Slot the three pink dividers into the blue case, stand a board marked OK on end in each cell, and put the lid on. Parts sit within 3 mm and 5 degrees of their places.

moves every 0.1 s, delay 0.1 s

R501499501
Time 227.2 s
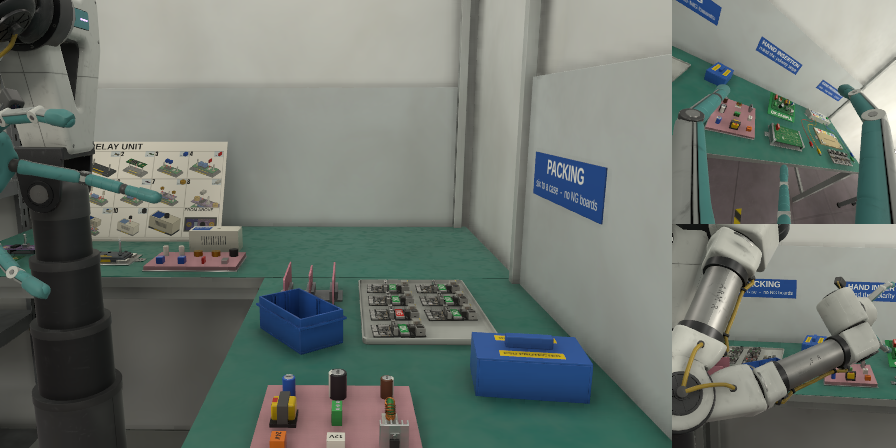C511 R437523392590523464465492407175t500404700i583548700m417548700e310527481

R503501507t500506500i495497500m505497500e497497499
R507503515t500512500i490494500m510494500e493492502
R508503517t500511500i490494500m510494500e491490503
R505501513t500511500i491495500m509495500e494493501
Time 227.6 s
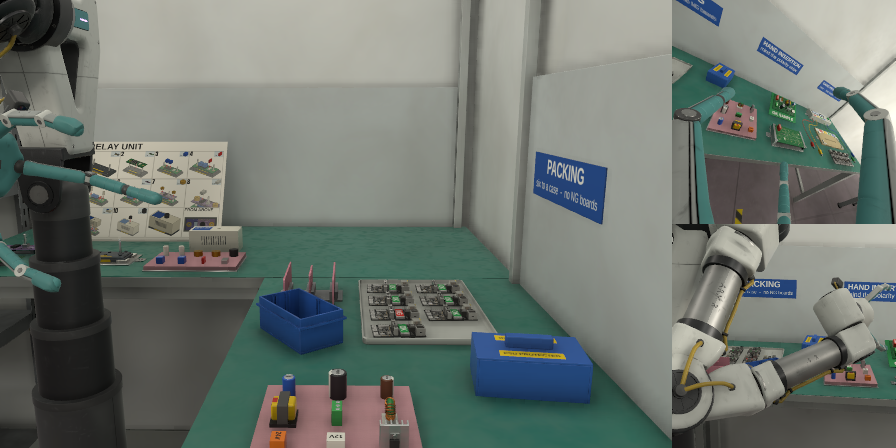C511 R438524395590523464465492407160t500414700i575543700m425543700e309526481

Rt500511500i490495500m510495500
R501500502t500511500i491495500m509495500
Rt500511500i491495500m509495500
Rt500511500i491494500m509494500
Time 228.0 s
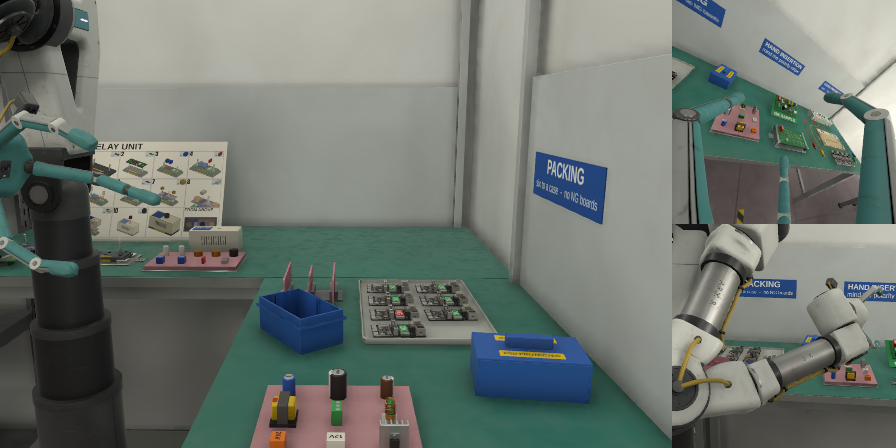C511 R439524397590523464465492407132t500428700i563536700m437536700e308524482

Rt500511500i491494500m509494500
Rt500511500i490494500m510494500
R502499502t500511500i490495500m510495500
Rt500511500i490495500m510495500
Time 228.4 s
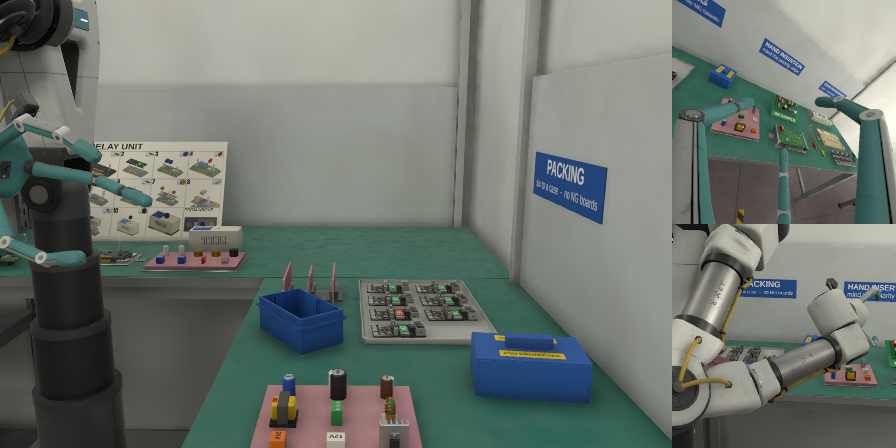C511 R439525397591523464465492407102t500444700i550529700m450529700e308524482

Rt500512500i490494500m510494500
Rt500512500i490494500m510494500
Rt500512500i490494500m510494500
Rt500512500i489494500m511494500
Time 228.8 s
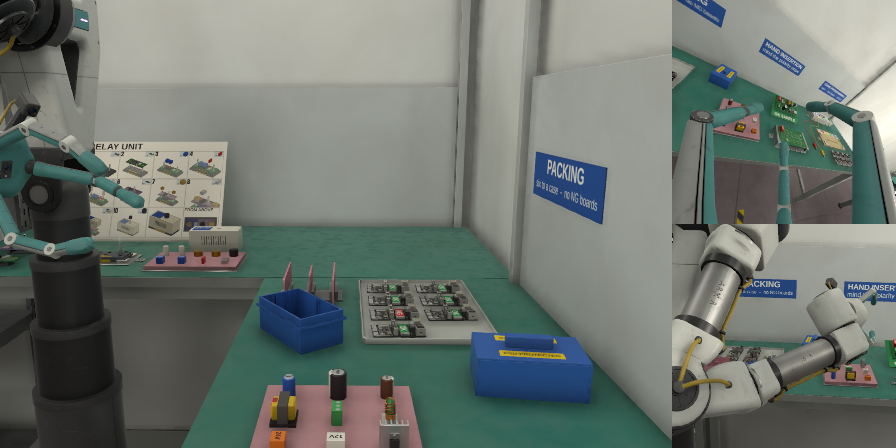C511 R439524397591523464465492407072t500460700i537521700m463522700e308524482

Rt500513500i489494500m511494500
Rt500506500i489494500m511494500
Rt500505500i495497500m505497500
Rt500502499i498499499m502499499
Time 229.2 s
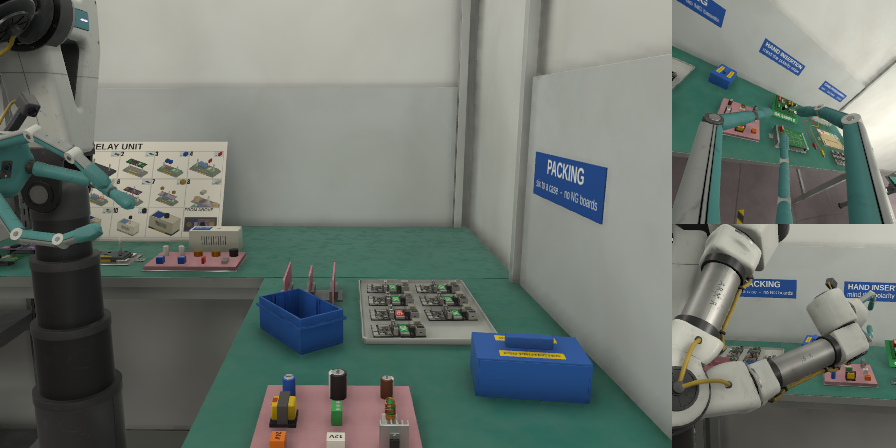C511 R439524397591523464465492407042t500473700i523514700m477514700e308524482

R503500503501500500500t500509498i492495497m508495497
R507501506503499499500t500501500i498499500m502499500
R513502511506497497500t500505499i493496499m507496499
R520504517510496495500t500497501i503501501m497501501
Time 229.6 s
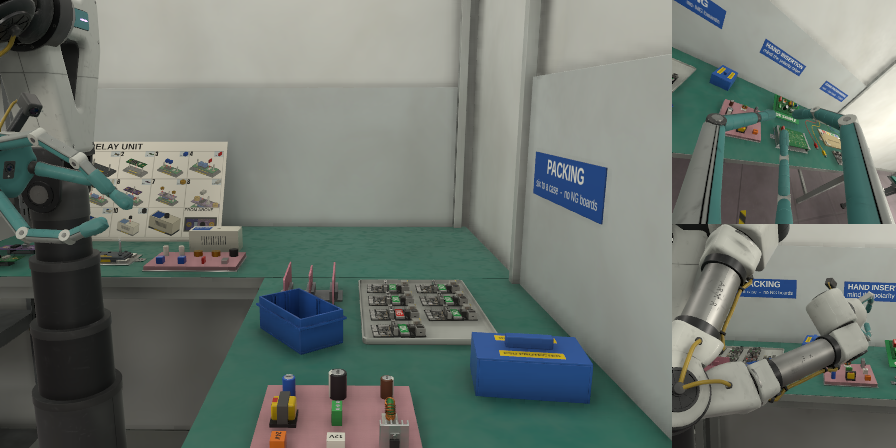C511 R440525398591523465465494406032t500478699i519511699m481511699e308525482

R527505523514494494500
R534506530518493493500i504502501m496502501
R540505537522491492500
R545504544525489492500
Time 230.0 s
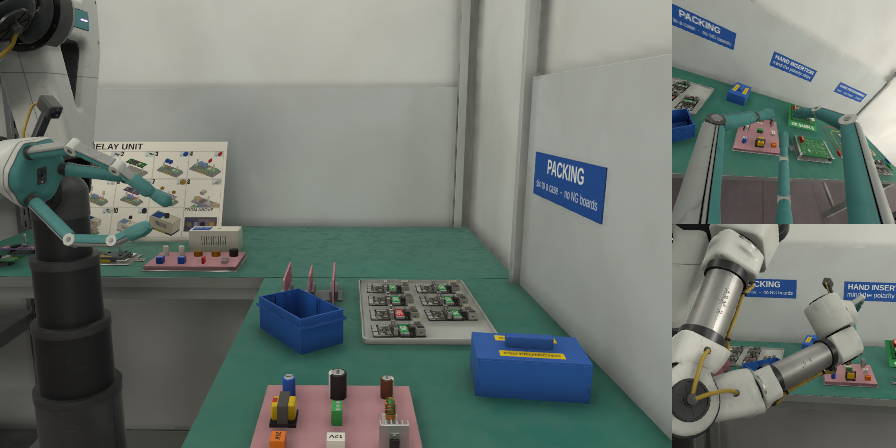C511 R449527407594521475472513405035t500476700i521512699m479512699e312529480

R550502552528486492500
R554499560530484493500
R555495569532481494500e537529478
R555491578533479496500e541529476
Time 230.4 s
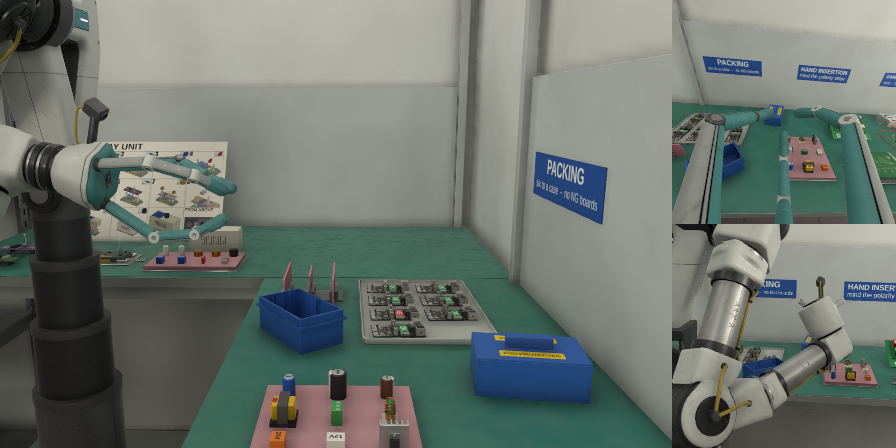C511 R466527426599517497489546412035t500476700i521512699m479512699e322538477

R553486586534476498500e546529475
R550482593534474501500e552529475
R544479599533472505500e558527474
R537477604531470509500e562524473
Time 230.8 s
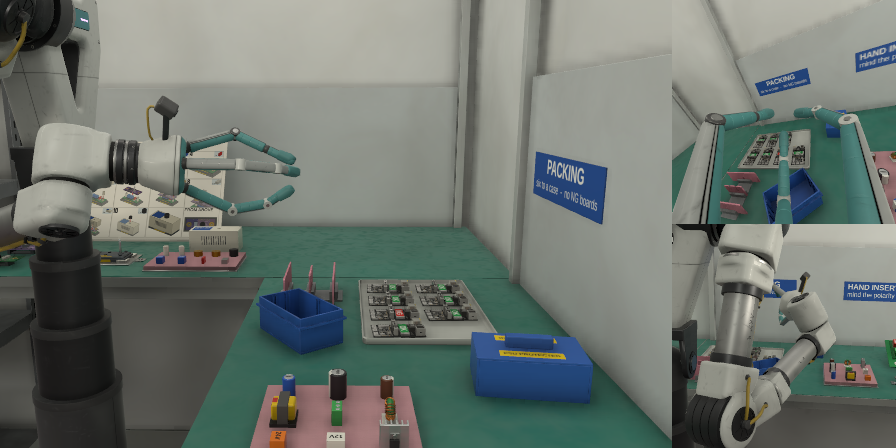C511 R484522457595509529512577437035t500476700i521512699m479512699e337548470

R527476608528468513500e567521472
R517478609524467518500e570517471
R507482608519467522500e573512471
R497487604513469526500e575507471
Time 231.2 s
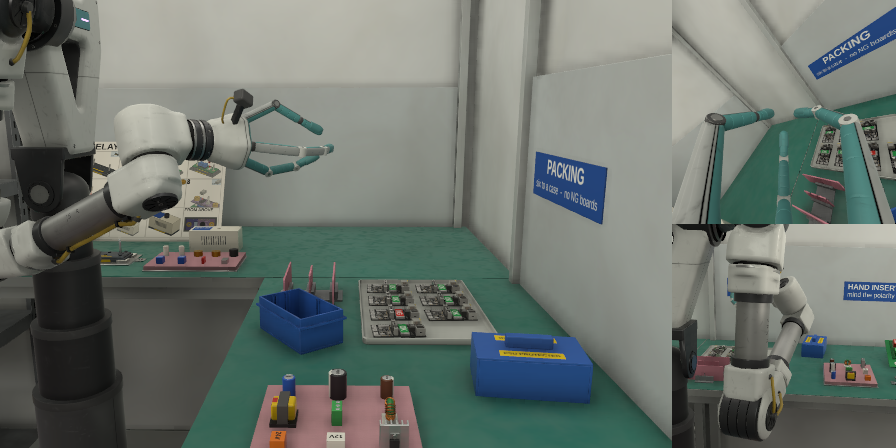C511 R492514496577508564514595471036t500476700i521512699m479512699e358555462

R487495598507471529500e577502471
R480503589501474532500e578496471
R475512578495478534500e578490471
R473519566490483534500e578484471
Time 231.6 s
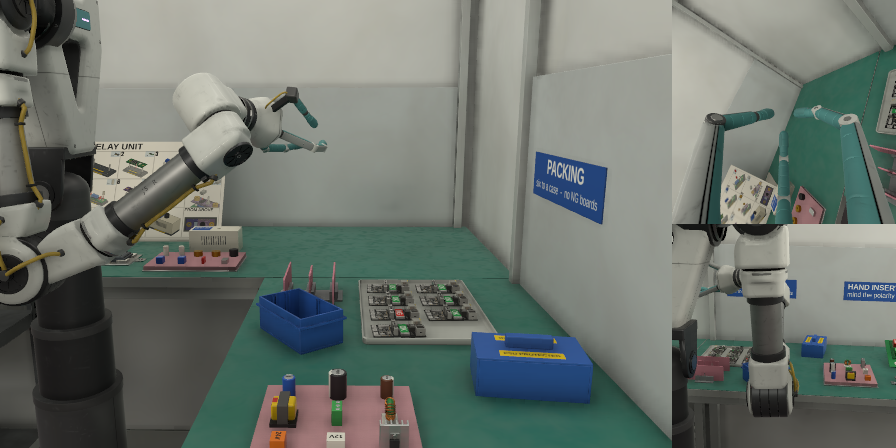C511 R486514530547523586489597480036t500476700i521512699m479512699e384557454

R473524553485488533500e576478472
R475527541483492532500e574473473
R478527531481496530500e570468475
R482527522481500528500e566464477
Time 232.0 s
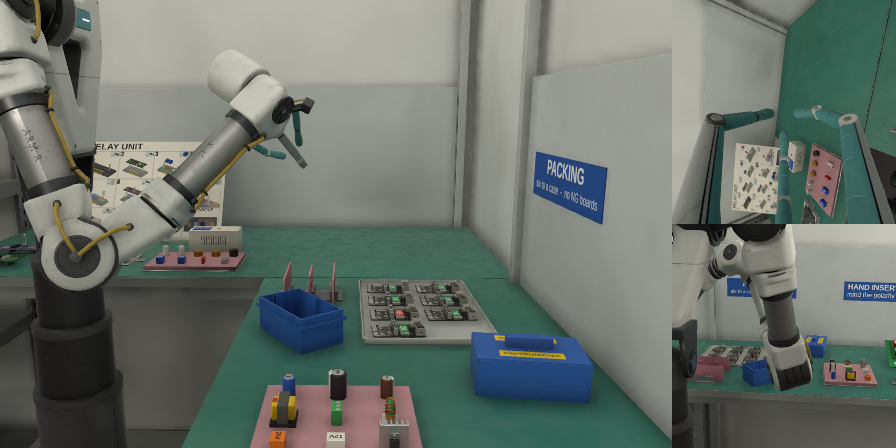C511 R476524548520550584457582462036t500476700i521512699m479512699e410551445

R486525514481503525500e562460479
R490524507482506524500e557458479
R494524501482509522500e552456480
R499524495481512520500e547454482
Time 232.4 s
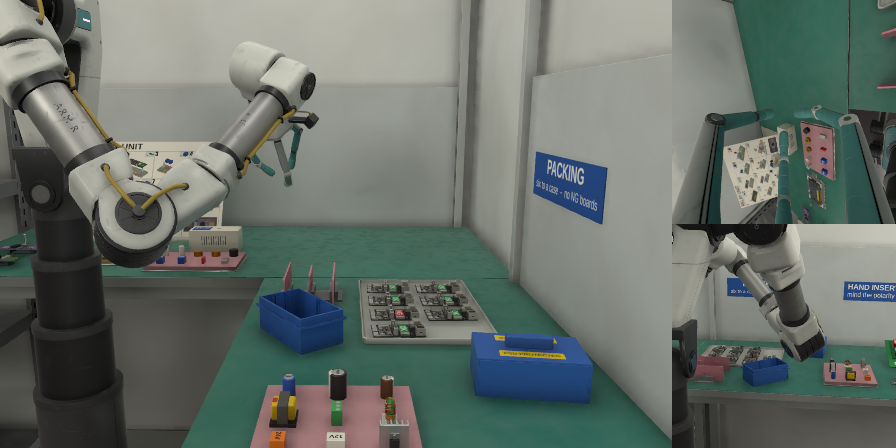C511 R470535552505571570435556449036t500476700i521512699m479512699e431538438

R503524489481514518500e542454483
R507523482481516516500e537454483
R511522477481518514500e532455483
R514519473482519512500e528455484
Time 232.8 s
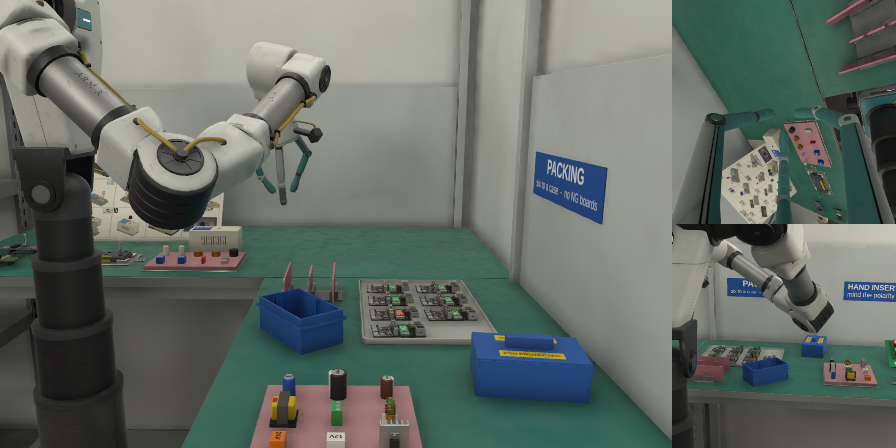C511 R471544546499585552417529452036t500476700i521512699m479512699e446522432

R516517471483520511500e524457485
R517514469484520509500e520459486
R518512469485520507500e517462488
R518509469486519505500e514465489
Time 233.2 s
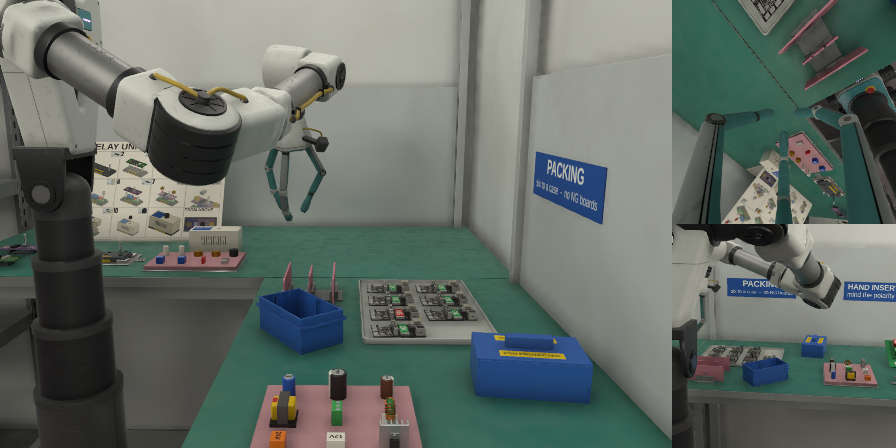C511 R477551535498594535405510469036t500476700i521512699m479512699e455508427

R517507471487518504500e511469490
R516505473489516503500e509472491
R514503476491514503500e507476492
R512502480493512502500e505480493
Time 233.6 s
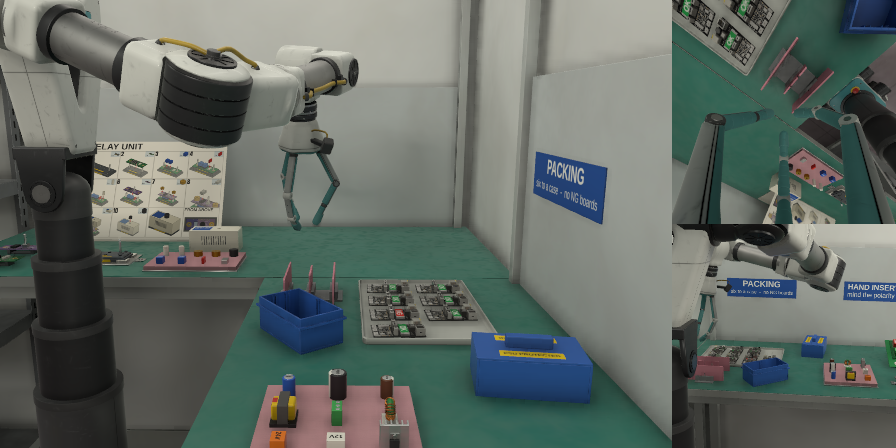C511 R483554523500598521401502489036t500476700i521512699m479512699e460496424

R509501484494510501500e503485494
R506500489496507500500e502489496
R503500493497504500500e501493497
hold
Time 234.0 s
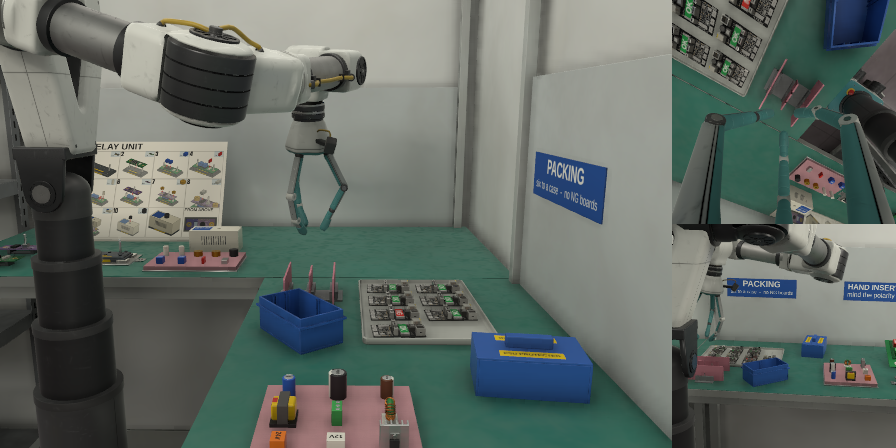C511 R487555517500599515400500500036t500476700i521512699m479512699e461491422

hold
hold
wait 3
R497498502
hold
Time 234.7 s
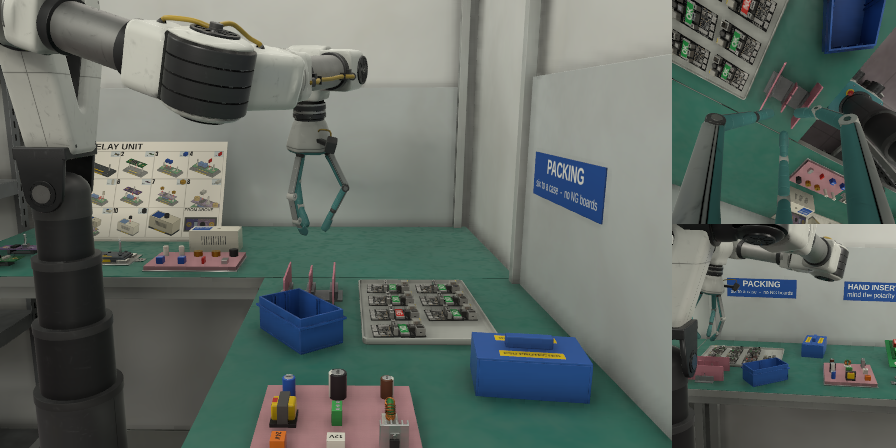C511 R487555517500599514400500501036t500476700i521512699m479512699e461490422

hold
hold
hold
R498505501
R498512501501501500500
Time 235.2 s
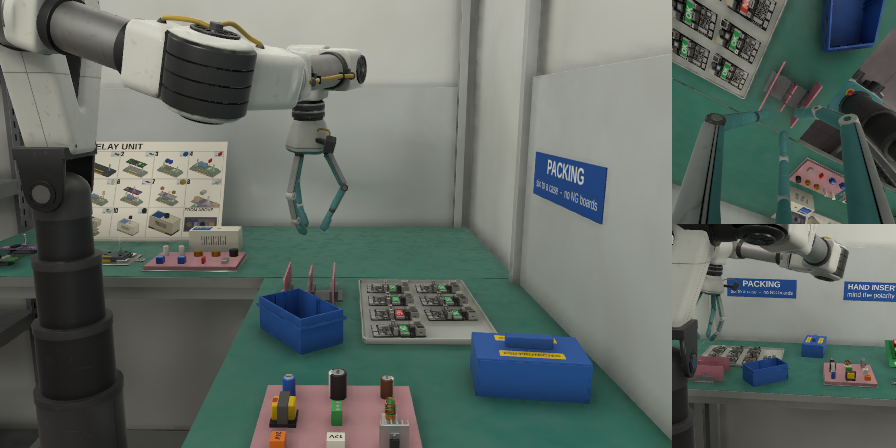C511 R487555517500599514400500501036t500476700i521512699m479512699e461490422

R497525501
R497534500502501500500
R496539501502500500500
R496537501502500500500
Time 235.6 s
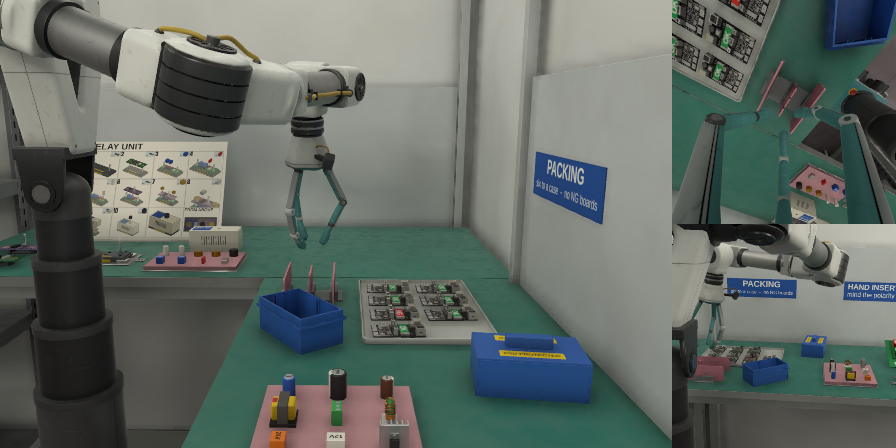C511 R486563517500599515400500502036t500476700i521512699m479512699e460493422

R498527501
R499516501
hold
R499502501
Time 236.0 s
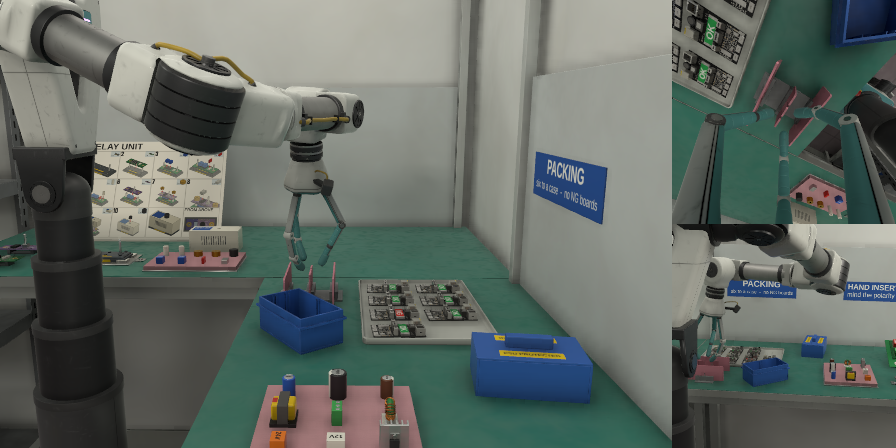C511 R486572517500599517400500502036t500476700i521512699m479512699e457498421

hold
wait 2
R499503500t500503500i498499500m502499500
R499508500501499500500t500505500i496498500m504498500
R499512500t500505500i496498500m504498500
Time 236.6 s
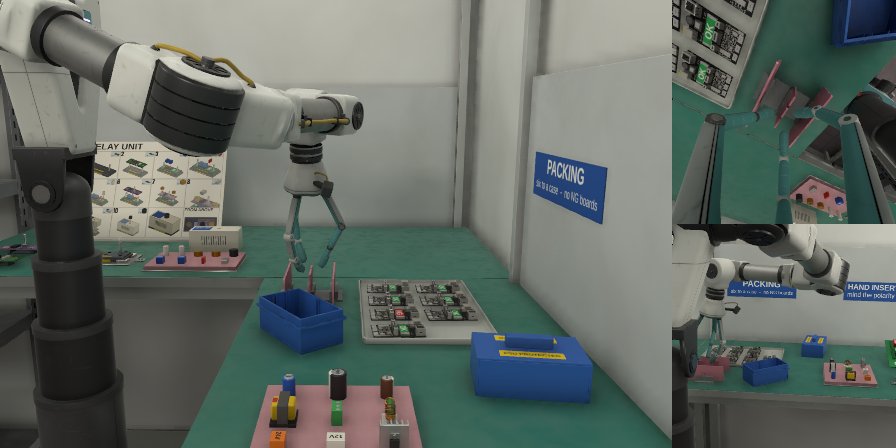C511 R486573517500599517400500502034t500477700i521512699m479512699e457499421

R499513500t500505500i496498500m504498500
R499510501t500505500i496498500m504498500
R499507501t500505500i496498500m504498500
Rt500505500i496498500m504498500
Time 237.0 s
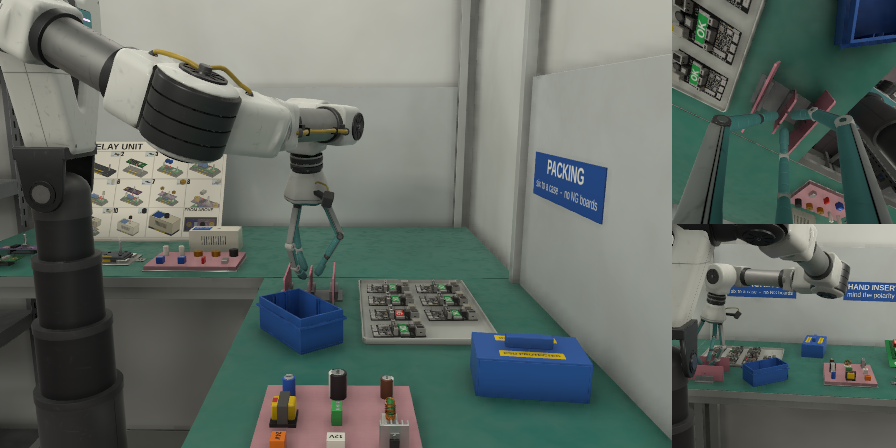C511 R486578517500598518400499501021t500484700i515509699m485509699e456501420

R500501501t500505500i496498500m504498500
Rt500505500i496498500m504498500
Rt500505500i496498500m504498500
R499499501t500505500i496498500m504498500
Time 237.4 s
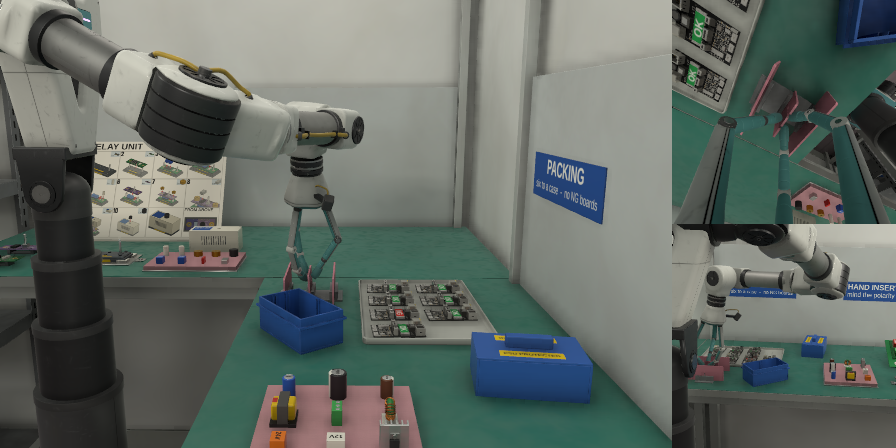C511 R486579517500598518400500501009t500491700i510506699m490506699e456501421

Rt500500499i496497500m504497500
Rt500499499i501500500m504497500
Rm504496500
Rt500505499i496497499m503498499
